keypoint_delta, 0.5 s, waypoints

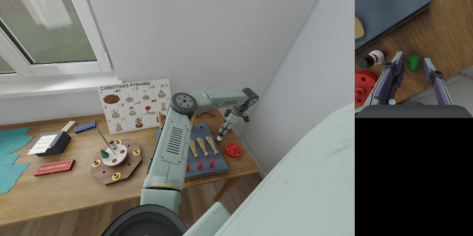R 289 554 499, -20 98 6, 33 1 94, 39. Base. Head -35 43. Camera 597, 0 68 73, 100 0 0

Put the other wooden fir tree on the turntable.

R498501500509501520495501480
